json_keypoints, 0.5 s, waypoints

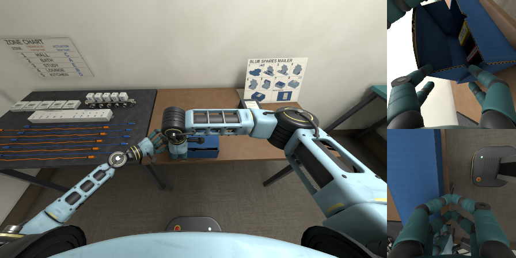R 385 54 988, 12 0 -99, -99 0 -12, 0, tips 19 -4 129, 19 6 130, -19 5 130, -19 -5 130. L 479 135 950, 65 -71 -27, -19 20 -96, 63, tips 18 38 131, 19 -42 132, -19 -42 131, -19 42 131. Base. Head 0 52. Camera 126 1 1474, 62 0 -78, 0 -100 0
{"right": {"points": [370.3, 54.3, 1107.6, 394.6, 54.5, 989.7, 374.7, 54.4, 987.3], "thumb": [18.7, -3.7, 129.2], "index": [18.6, 5.7, 129.7], "middle": [-18.6, 4.6, 129.6], "ring": [-18.6, -4.7, 129.7]}, "left": {"points": [401.3, 220.4, 982.4, 471.4, 143.6, 909.5, 487.3, 127.2, 989.6], "thumb": [18.2, 37.9, 131.1], "index": [18.6, -41.6, 131.5], "middle": [-18.6, -41.9, 131.1], "ring": [-18.6, 41.9, 131.1]}, "base": [0.0, 0.0, 0.000], "head": [0.002, 0.902]}

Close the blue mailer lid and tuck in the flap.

{"right": {"points": [374.2, 53.7, 1089.4, 406.8, 54.0, 973.4, 386.6, 54.1, 969.6], "thumb": [18.7, 19.3, 115.2], "index": [18.6, -28.2, 104.7], "middle": [-18.6, -30.4, 103.6], "ring": [-18.6, 30.3, 103.6]}, "left": {"points": [384.2, 236.2, 936.1, 469.6, 146.0, 890.6, 463.2, 152.9, 1001.9], "thumb": [19.2, 62.4, 128.3], "index": [18.6, -44.1, 130.9], "middle": [-18.6, -42.2, 131.1], "ring": [-18.6, 42.2, 131.1]}, "base": [0.3, -0.1, 0.000]}
